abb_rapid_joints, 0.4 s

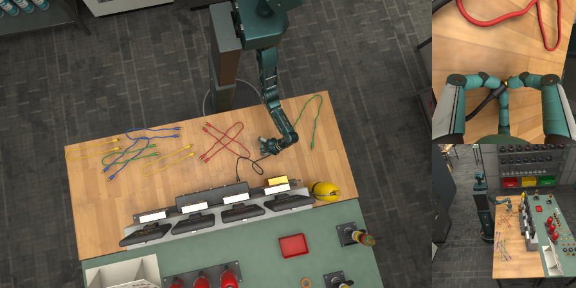R joints 80 26 76 -33 -90 -166, 50 -408 11, -37 40 -84, 35 89 28, 17, tips 0 -16 135, 14 8 134, -16 9 135. Torso joints 639. Base. Camera -273 -564 1482, 3 14 -99, 98 -21 0
MoveAbsJ [79.7,26.1,76.1,-33.1,-90.5,-166.3], vmax, fine, tool0;
g_MoveTo 17.1;
Set_thumb [0.0,-16.4,134.9];
Set_index [13.6,7.8,134.5];
Set_middle [-16.0,9.3,135.3];
Set_torso [639.2];
Set_base [0.0,0.0,0.0];

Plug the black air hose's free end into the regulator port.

MoveAbsJ [79.6,26.7,80.4,-33.4,-94.5,-168.9], vmax, fine, tool0;
g_MoveTo 2.2;
Set_thumb [0.0,-14.4,133.8];
Set_index [12.5,7.8,134.4];
Set_middle [-13.1,6.3,133.2];
